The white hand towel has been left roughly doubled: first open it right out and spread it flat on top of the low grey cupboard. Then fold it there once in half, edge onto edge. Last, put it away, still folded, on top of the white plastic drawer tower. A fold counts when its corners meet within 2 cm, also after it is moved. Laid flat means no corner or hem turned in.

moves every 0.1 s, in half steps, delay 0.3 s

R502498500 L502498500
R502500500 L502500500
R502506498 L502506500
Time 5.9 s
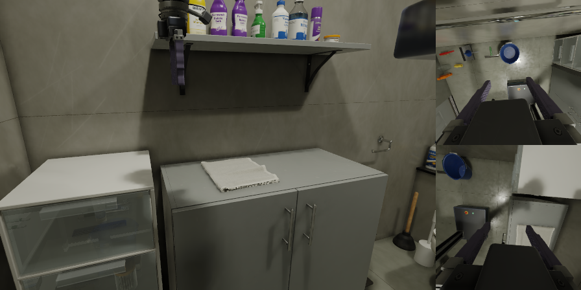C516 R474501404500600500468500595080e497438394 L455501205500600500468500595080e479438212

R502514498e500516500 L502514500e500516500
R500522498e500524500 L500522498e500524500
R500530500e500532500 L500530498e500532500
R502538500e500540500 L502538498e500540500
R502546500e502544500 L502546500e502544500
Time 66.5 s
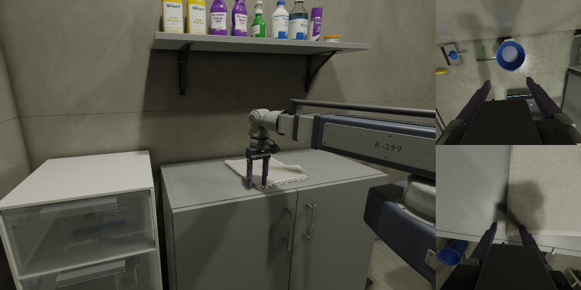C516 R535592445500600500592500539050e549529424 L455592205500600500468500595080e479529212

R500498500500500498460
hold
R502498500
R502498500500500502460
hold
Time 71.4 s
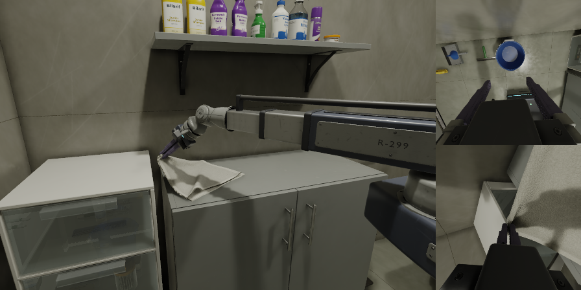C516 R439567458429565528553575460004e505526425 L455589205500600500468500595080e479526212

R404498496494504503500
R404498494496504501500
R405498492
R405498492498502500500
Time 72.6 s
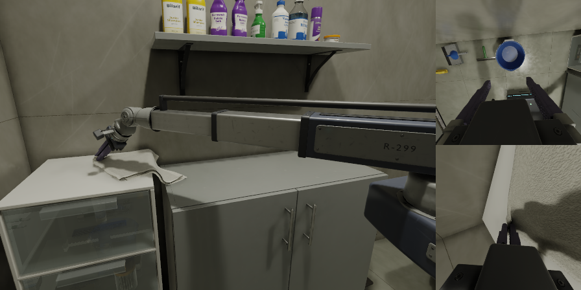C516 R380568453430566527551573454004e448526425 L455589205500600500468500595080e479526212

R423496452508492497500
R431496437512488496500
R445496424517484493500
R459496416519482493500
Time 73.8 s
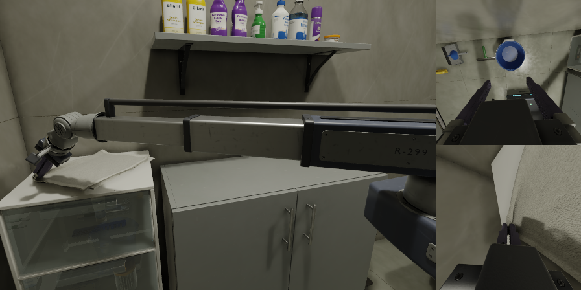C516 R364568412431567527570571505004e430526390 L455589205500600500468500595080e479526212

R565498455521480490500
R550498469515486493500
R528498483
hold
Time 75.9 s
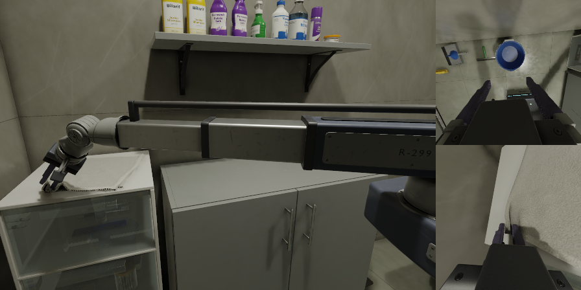C516 R379568400431567527572562529025e447526378 L455589205500600500468500595080e479526212

R517478493504500512500
R527468489505500517500
R531462489507500519500
R525468490507500515500
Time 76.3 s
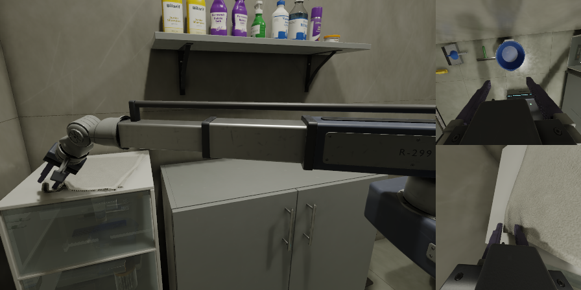C516 R381567399429564528570564530026e450526376 L455589205500600500468500595080e479526212

R513480494
hold
hold
R500496500500500500500
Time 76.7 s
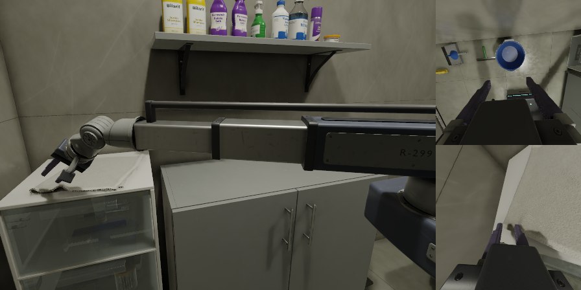C516 R385561397423556530564570533026e458526373 L455589205500600500468500595080e479526212

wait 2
R502494500 L502494500
R502482500e502484502 L502482500e500484500
R502464500e502468502 L502464500e500468500
R502446500e504456499 L502448500e500456500
R502436500e506452499 L502438500e500452500
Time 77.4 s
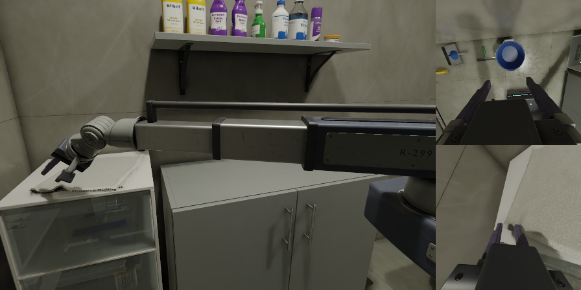C516 R385560397423556530563570533026e458525373 L455588205500600500468500595080e479525212

R502438500e506452499 L500438500e500452500
R502442500e504454499 L500438500e500454500
R502442500e502454500 L502438500e500454500
R502448500e500452500 L502442500e500452500
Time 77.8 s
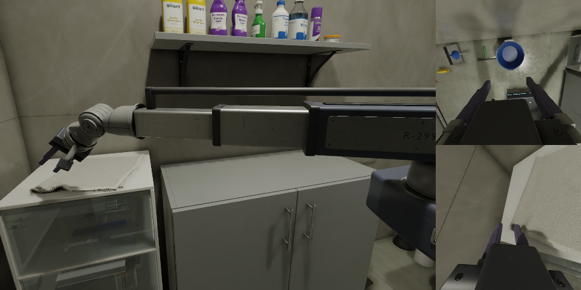C516 R385550397422555531562571533026e459515373 L455578205500600500468500595080e479515212

R502462500e496458503 L502456500e500458500
R502480500
L502492500
hold
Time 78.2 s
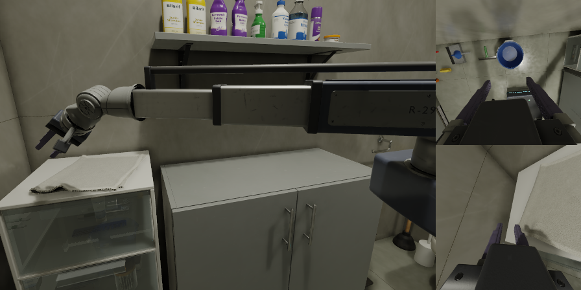C516 R385541397422555531563570533026e458506373 L455569205500600500468500595080e479506213

hold
R514510524503496491514
R527526550505492481500
R537538575508486472500
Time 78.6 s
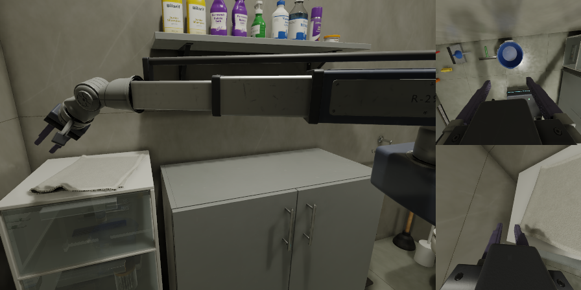C516 R385540397423556530564570533026e458505373 L455568205500600500468500595080e479505213

R540542582509484468500
R543542586509482466500
R543540588509482466500
R545538590507482466500
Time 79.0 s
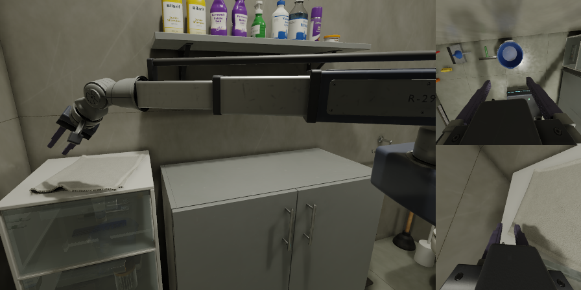C516 R390546408430565528570559540028e459505387 L455568205500600500468500595080e479505212

R544536590507480466500
R543534588505480467500
R543532588505480467500
R545528588503478467500
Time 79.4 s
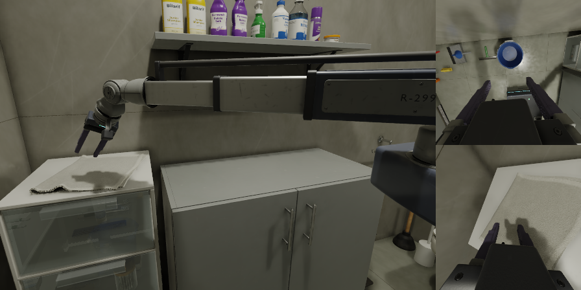C516 R399555427443579523576539552040e458505405 L455568205500600500468500595080e479505212

R545526588501478469500
R543522588501478469500
R543520588501476469500
R543516588499476470500
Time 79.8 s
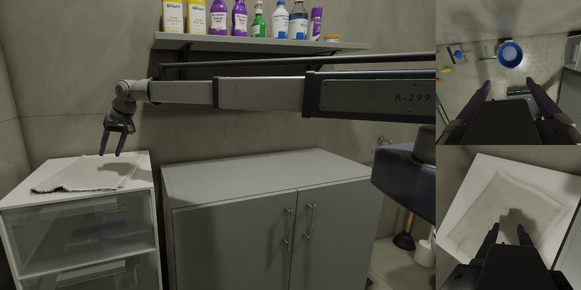C516 R409562447462591517573519566040e455505425 L455568205500600500468500595080e479505213

R543514584497478470500
R536508569498482476500
R527504550499486482500
R516500526498492490500
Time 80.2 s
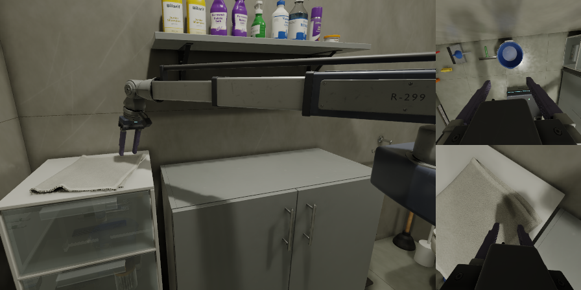C516 R416566463477597512564506576040e451505444 L455568205500600500468500595080e479505212

hold
R502496500
hold
hold
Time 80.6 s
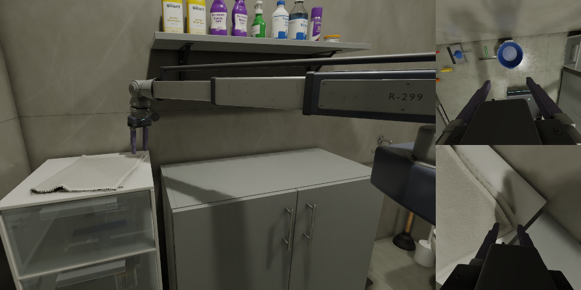C516 R421567472487599508558501581040e450505452 L455568205500600500468500595080e479505212

hold
hold
hold
R499496496
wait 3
R508496497502498500500
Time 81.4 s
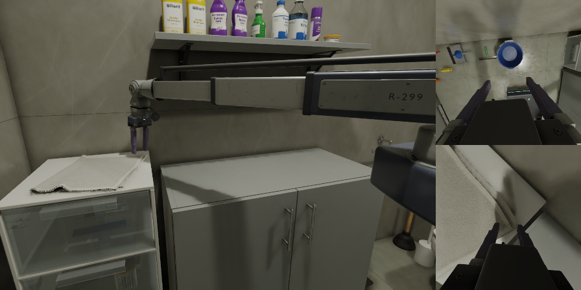C516 R421567472487599509558501581040e449505452 L455568205500600500468500595080e479505213

R513496494
R511496494
hold
hold
hold
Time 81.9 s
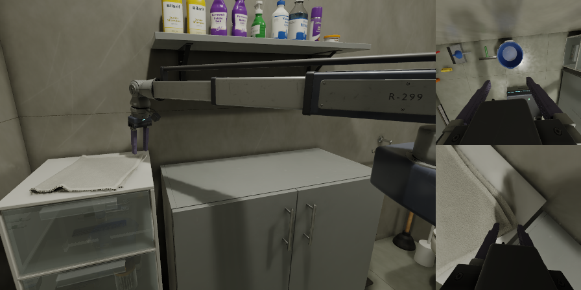C516 R422567471487599509557500582040e451505451 L455568205500600500468500595080e479505212

hold
R502498500 L502500498
R502500500 L502502498
R502502498 L502504498
R502502498 L500504500
R502504498 L500506500
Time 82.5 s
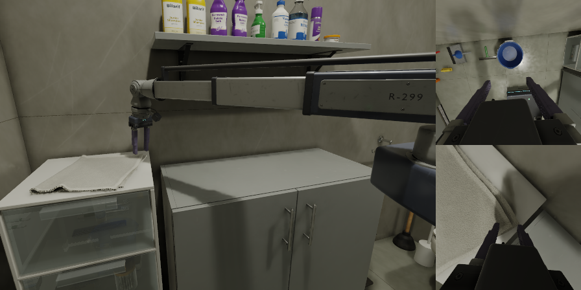C516 R422567471487599509557500582040e451505451 L455568205500600500468500595080e479505212

R502506500 L502508500
R502506500 L502508498
R502506500 L502508498
R502506498 L502508498
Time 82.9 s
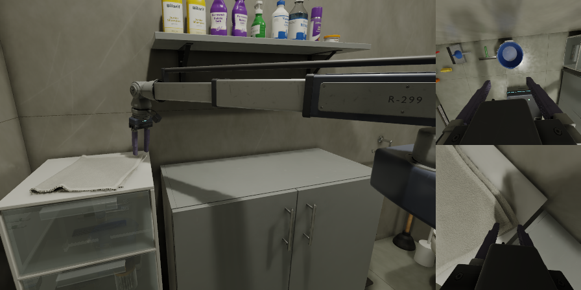C516 R422569471487599509557500582040e451507451 L455570205500600500468500595080e479507213

R502506498 L502508500
R502504498 L502506500
R502504500 L502504500
R502502500 L502504498
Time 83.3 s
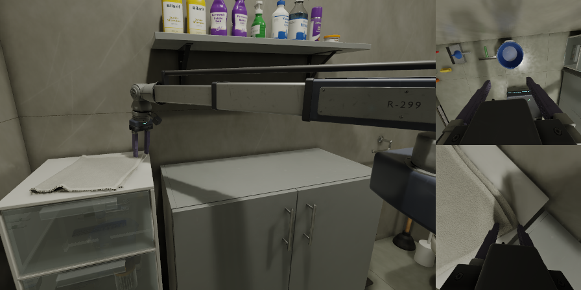C516 R422571471487599509557500582040e451509451 L455572205500600500468500595080e479509212

R502502500 L502502498
R502494498 L502496500
hold
hold
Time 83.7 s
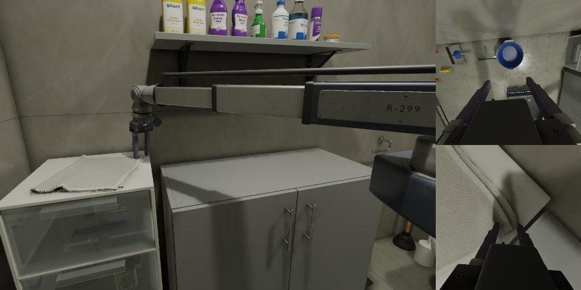C516 R422572471487599509557500582040e451510451 L455573205500600500468500595080e479510212

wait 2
R499496496500500500491
R497496494500500500490
R497496492500502500490
R497496492
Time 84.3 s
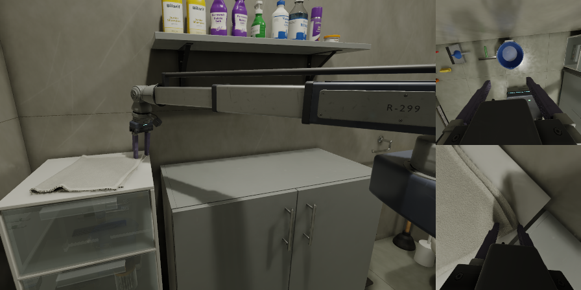C516 R422572471487599509558500582040e451510451 L455572205500600500468500595080e479510213

R496496490500500500490
R497496492500500500490
R497496492500500500490
R497496492500500500490
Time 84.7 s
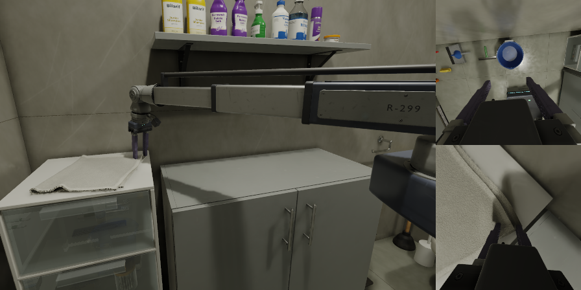C516 R421572470487599509558500581028e450510450 L455572205500600500468500595080e479510213

R496496490500500500491
R496496490500500500495
R497496494500500500495
hold
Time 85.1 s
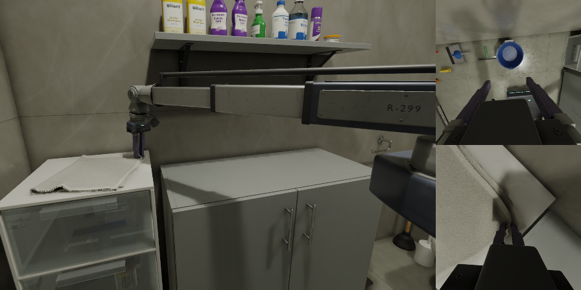C516 R420572468487599509558500581009e449510448 L455572205500600500468500595080e479510213

hold
hold
R502492498508500511490
R502486498514498520500
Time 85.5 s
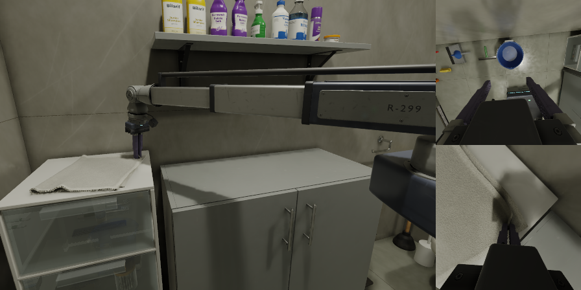C516 R420572468487599509558500581003e449510448 L455572205500600500468500595080e479510213

R504482499516498522500
R503484506513500518500
R504488512
R507492515505500505500
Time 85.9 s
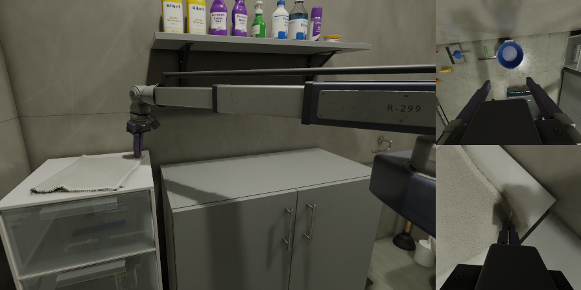C516 R420570467478596516557500582003e455510444 L455572205500600500468500595080e479510213

R507494515
R509496515
R507496515
R506496511
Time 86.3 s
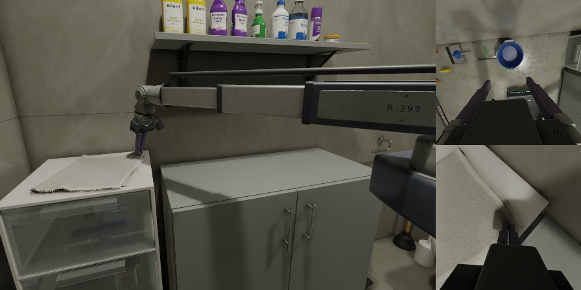C516 R421569470473594519557500582003e458510444 L455572205500600500468500595080e479510213

R503496506
hold
R502496500
hold
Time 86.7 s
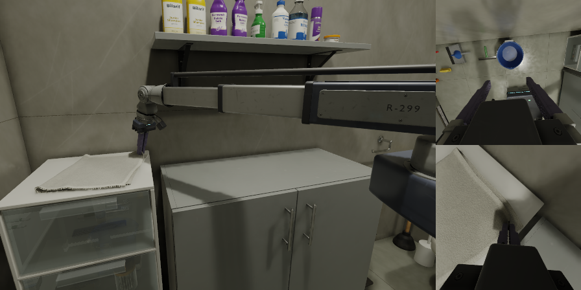C516 R421569473473594519557500582003e459510446 L455572205500600500468500595080e479510213

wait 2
R499486494504500513500
R494476491510500525500
R494468487511500531500 L502498498
R492466487509498531500
R492466487505498530500
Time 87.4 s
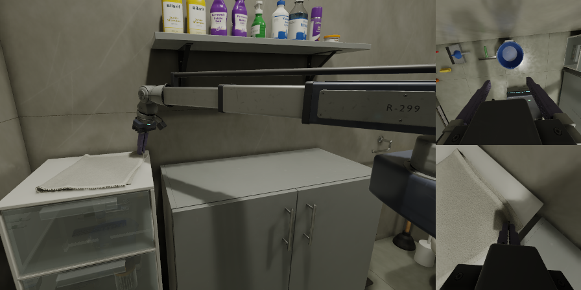C516 R421567472465591522557502582003e463510444 L455572205500600500468500595080e479510213

R491466485503498528500
R489466484500496526500
R487466484500496524500
R487466486498496525500
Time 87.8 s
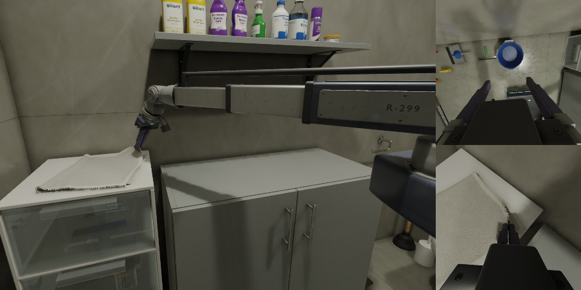C516 R419561469448581525555510583003e472510439 L455572205500600500468500595080e479510213

R489464486494496525500
R492462487492494526500
R494462489492494526500
R497462494492492524500
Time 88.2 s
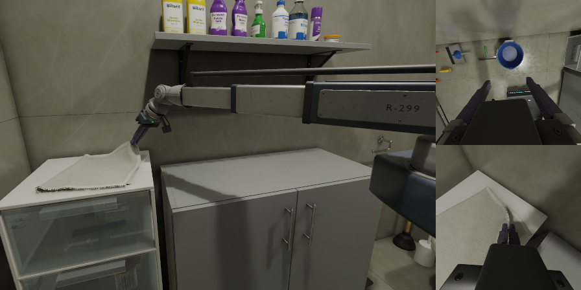C516 R416555466434572523551520584003e478510437 L455572205500600500468500595080e479510213

R502466500491492520500
R510476511494496513500
R517488519
R520502521501502496500
